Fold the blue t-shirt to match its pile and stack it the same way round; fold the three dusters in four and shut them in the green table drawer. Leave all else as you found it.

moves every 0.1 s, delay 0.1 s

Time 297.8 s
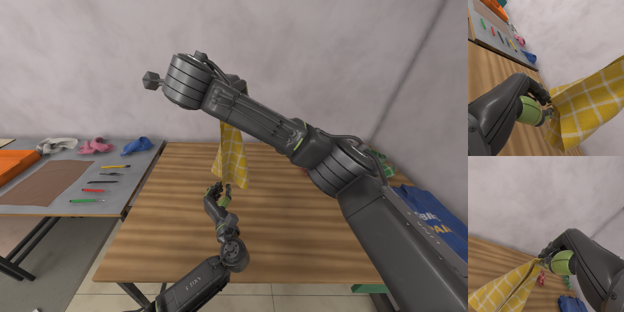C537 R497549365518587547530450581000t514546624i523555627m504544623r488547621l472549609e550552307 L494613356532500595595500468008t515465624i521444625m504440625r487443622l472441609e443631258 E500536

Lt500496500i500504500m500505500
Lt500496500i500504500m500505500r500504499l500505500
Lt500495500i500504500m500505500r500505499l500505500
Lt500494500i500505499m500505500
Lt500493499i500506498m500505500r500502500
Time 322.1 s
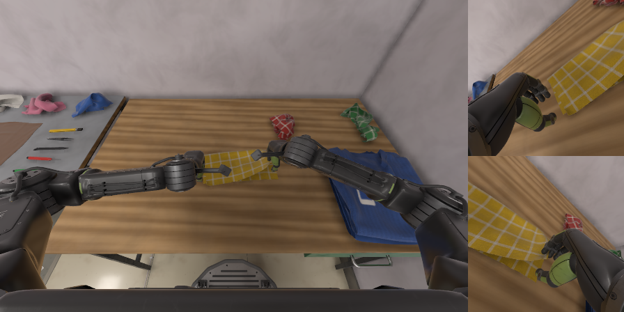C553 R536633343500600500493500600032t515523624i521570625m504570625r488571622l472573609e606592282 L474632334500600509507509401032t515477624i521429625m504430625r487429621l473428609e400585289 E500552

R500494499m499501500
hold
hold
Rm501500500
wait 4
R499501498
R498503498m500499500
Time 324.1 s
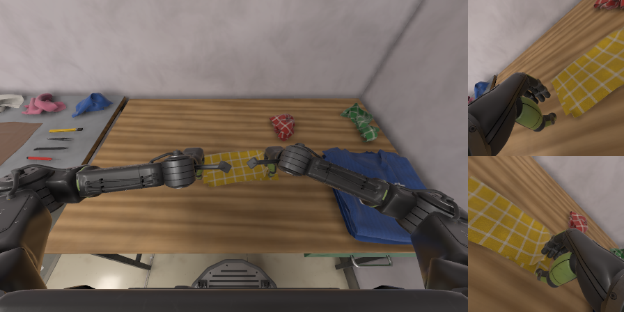C553 R533640340500600500493500600032t515523624i521570625m504570625r488571622l472573609e605595281 L474630334499600509507509401032t515477624i521429625m504430625r487429621l473428609e400584289 E500552

R501508497
R502508497
R502507497
R502505498
hold
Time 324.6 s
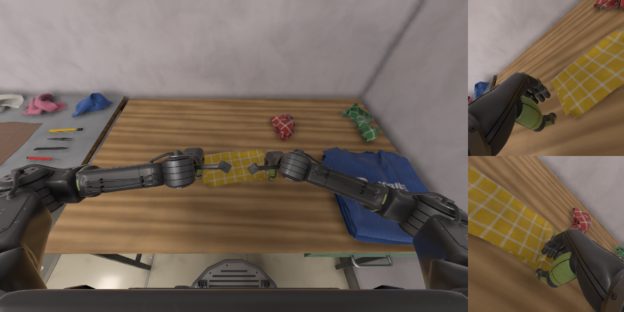C553 R534644339500600500493500600032t515523624i521571625m504570625r488571622l472573609e606595279 L474630334499600509507509401032t515477624i521429625m504430625r487429621l473428609e400584289 E500552

hold
hold
L503504500502500500500e503501502
L507509502505500500500e507505503
L511514503509500501500
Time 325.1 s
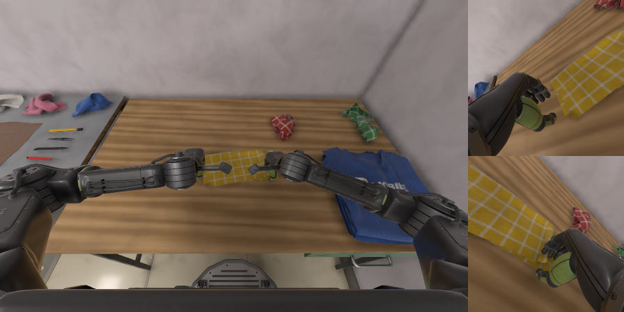C553 R534645339500600500493500600032t515523624i521571625m504570625r488571622l472573609e606595279 L475631334499599511507511401032t515477624i521429625m504430625r487429621l473428609e400584290 E500552

L512517503512500501500
L509517502512500501500
L506514501511500501500
L503512499507500500500
L501511499
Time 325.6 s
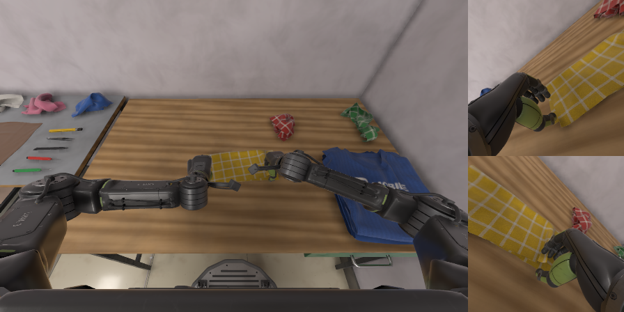C553 R534645339500600500493500600032t515523624i521571625m504570625r488571622l472573609e606595279 L480639337498595530507530405032t515477624i521429625m504430625r487429621l473428609e405591289 E500552

L500509499
L500507499
L499505499
hold
L500500499
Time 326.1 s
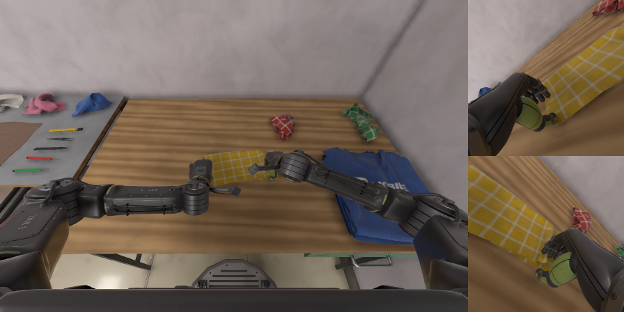C553 R534645339500600500493500600032t515523624i521571625m504570625r488571622l472573609e606595279 L480644337498595531507531405032t515477624i521429625m504430625r487429621l473428609e406594288 E500552

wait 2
L500500499
hold
L500501499
L500502499
L500503499
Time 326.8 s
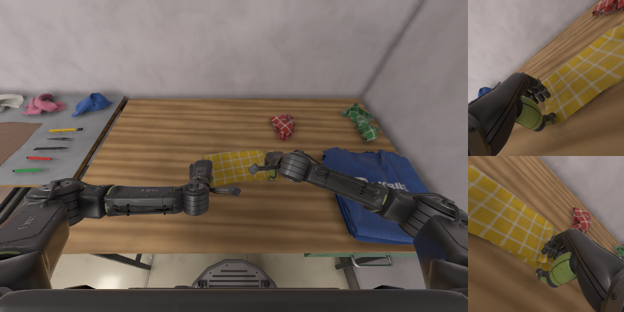C553 R534645339500600500493500600032t515523624i521571625m504570625r488571622l472573609e606595279 L480644337498595531507531405032t515477624i521429625m504430625r487429621l473428609e406594287 E500552

L499502499e501498502
L499502499
L499503500
L500499499
hold
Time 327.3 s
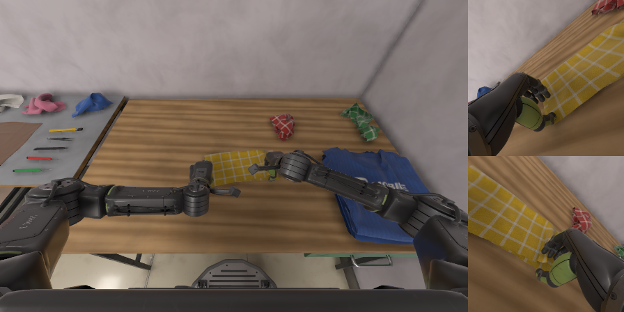C553 R534645339500600500493500600032t515523624i521571625m504570625r488571622l472573609e606595279 L480646337498595531507531405031t515476624i521429625m504430625r487429621l473428609e406594288 E500552

hold
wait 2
Lt501501500
L499499500
hold
L498499501t501501501
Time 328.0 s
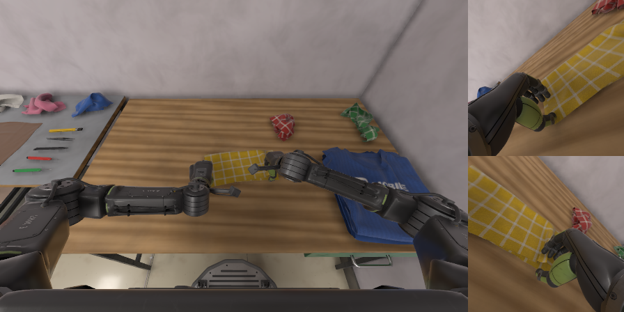C553 R534645339500600500493500600032t515523624i521571625m504570625r488571622l472573609e606595279 L480645337498595531507531405032t515476624i521429625m504430625r487429621l473428609e406594288 E500552

L496499501t500501501
L494499501
L494500500
L494500500
L495500501
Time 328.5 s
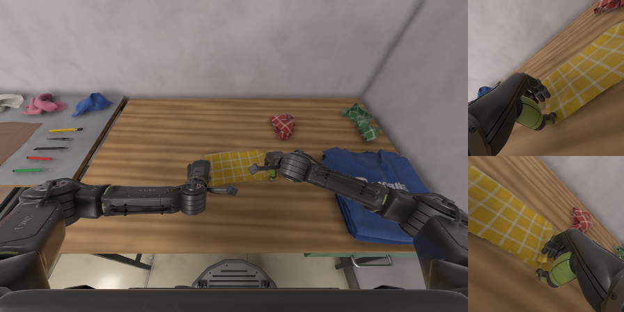C553 R534645339500600500493500600032t515523624i521571625m504570625r488571622l472573609e606595279 L478645337498595531507531405032t516476625i521429625m504430625r487429621l473428609e405593287 E500552

L495500501
L494500501501500501500
L494500500
L495500500t499502499
L496500500t498502499
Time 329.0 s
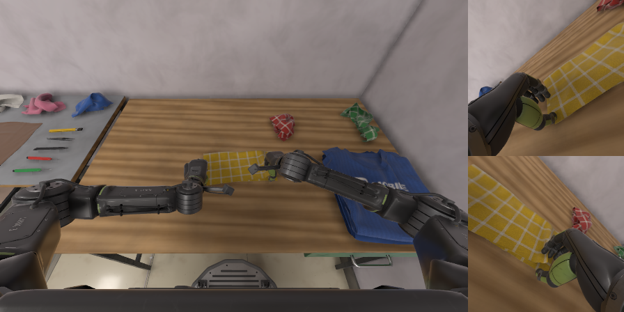C553 R534645339500600500493500600032t515523624i521571625m504570625r488571622l472573609e606595279 L475645338498595531507531405032t516476625i521429625m504430625r487429621l473428609e403592286 E500552

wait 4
Lt499501501
R500499499500500499500
R501499498500500497500 Lt500501501
R503500497501500495500
R504501496501500493500
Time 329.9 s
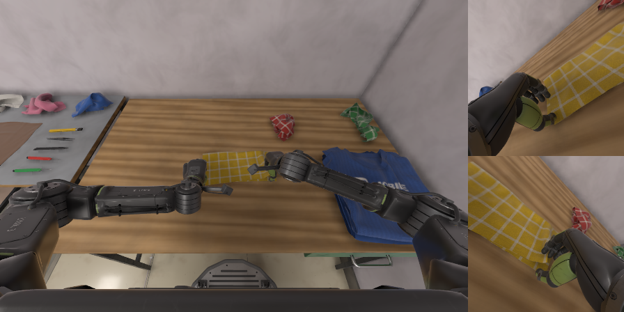C553 R535645339502600500493500600032t515523624i521571625m504570625r488571622l472573609e605595279 L474645338497595531507531405032t514477624i521429625m504430625r487429621l473428609e402592286 E500552

R503502495500500492500
R502502496500500492500
R502503498501500491500
R501503499501500491500i500499500
R501504499501500492500
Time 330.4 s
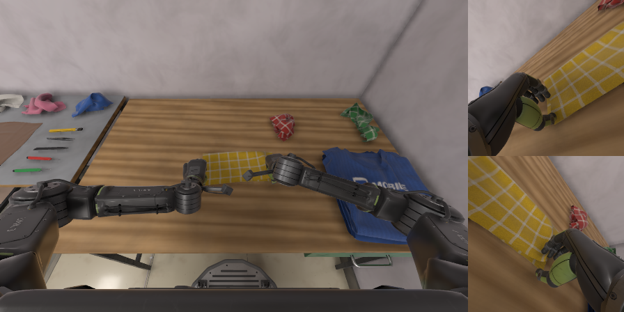C553 R537646337516599501493500600032t515523624i521571625m504570625r488571622l472573609e603596281 L474645338497595531507531405032t515477625i521429625m504430625r487429621l473428609e402592286 E500552

R500503499501500494500m500501500
R500502499500501496500 Lt500502500
hold
R500500499500500499500i499500500
Rm499500500
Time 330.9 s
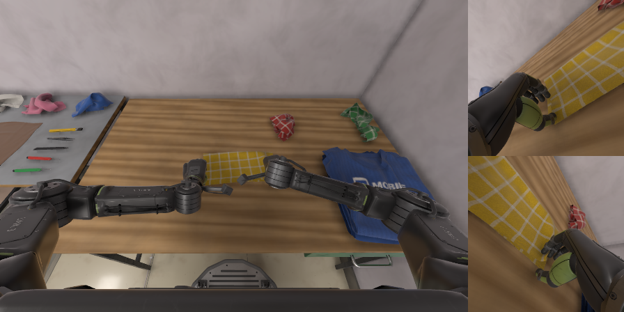C553 R537648337526597502493500600032t515523624i521570625m504571625r488571622l472573609e599598283 L474645338498595531507531405032t515477624i521429625m504430625r487429621l473428609e402592286 E500552

hold
hold
hold
Rm501512500r500513500l502507500
Rm501517502r501517501l503511499
Rm501517502r501517501l502515498
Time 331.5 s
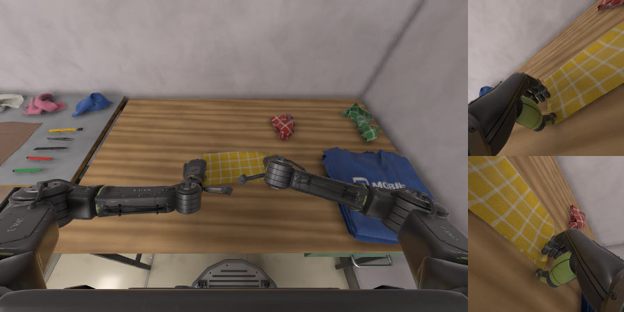C553 R537648337526597502493500600035t515523624i521570625m504577626r488578622l473577609e599598283 L474645338498595531507531405032t515477624i521429625m504430625r487429621l473428609e402592286 E500552

Rm500518500r500517499l500513498
Rm500517499r499514499l499509498
Rm500515498r499511499l499507498
Rr500507500l499506498
Rr500506500l500504499
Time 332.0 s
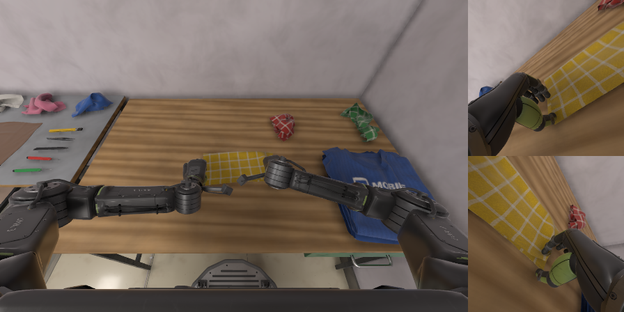C553 R537648337526597502493500600049t515523624i521570625m504604626r487602622l474594606e599598283 L474645338497595531507531405032t515477624i521429625m504430625r487429621l473428609e402592286 E500552

Rl500503499
Rl500503499
Rl499503499
hold
Rl499503499 L500499499
R500497500500500501500 L500497499499500500500
R501494500500500502500l500503498 L500494499
R502490499500500503500l500502499 L500490500498500500500t500501500
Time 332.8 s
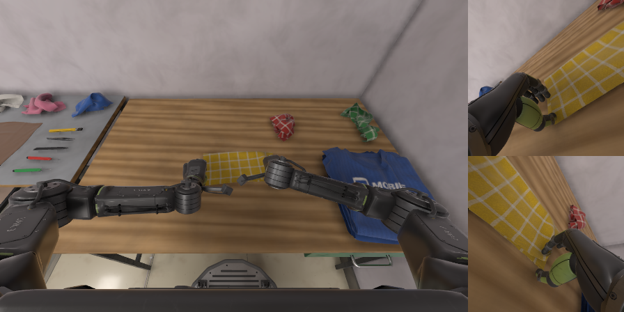C553 R537648337526597502493500600050t515523624i521570625m504606625r487607622l472603603e599598283 L474645338497595530507531405033t515477624i521429625m504430625r487429621l473428609e402592286 E500552

R501487499500500503500 L500487500497500500500t500499500
R502485499500500504500 L499485500497502500500
R503485500500501504500 L497483499497505500500e490484502
R503484502500501505500 L493481499497508500500
R503483505500502506500 L490481500497510500500
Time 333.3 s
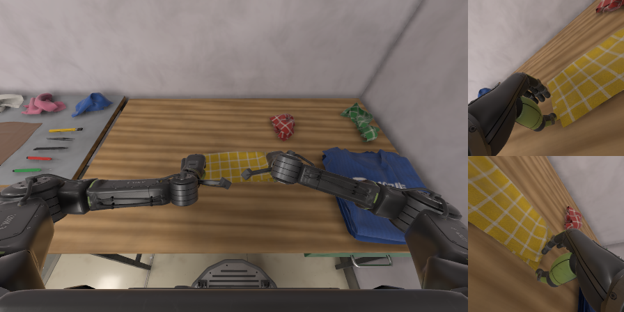C553 R538642337519598501493500600050t515523624i520570625m504606625r487607622l472604602e602595282 L474639338498597526503526403033t515477625i521429625m504430625r487429621l473428609e399587287 E500552

R504482508500502506500 L485480500498511500500
R504481511500502505500 L481478500498512500500
R505480513500502505500e505488505 L476476500498511500500
R505480515500502505500 L473475500498511500500
R506479517500502506500 L470474500497511500500
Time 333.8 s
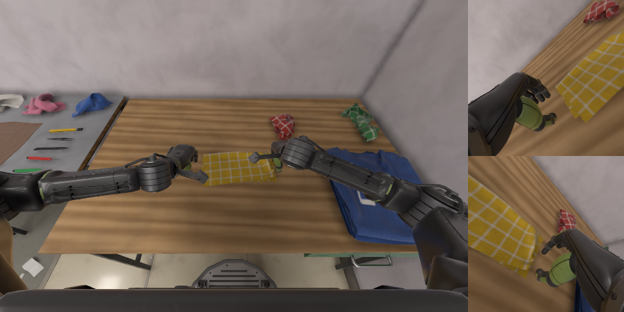C553 R540633342509600501497500600050t515523624i520570625m504606625r487607622l472604602e606591283 L465628338503598522484522404032t515477625i521429625m504430625r487429621l473428609e386575280 E500552

R506479517500501506500 L469474500497511500500
R506482515500501504500 L473477500498509500500
R505486511500501503500 L480483500499506500500
R502492506 L489490500
hold
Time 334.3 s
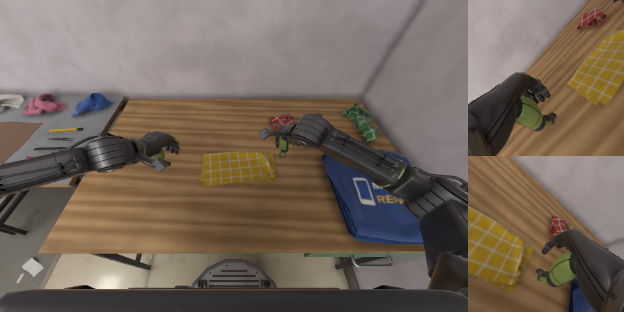C553 R542623351501600500499500600050t515523624i520570625m504606625r487607622l472604602e607587285 L451616339506598517467518407032t515477625i521429625m504430625r487429621l473428609e375562266 E500552

hold
hold
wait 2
R501500498
hold
hold
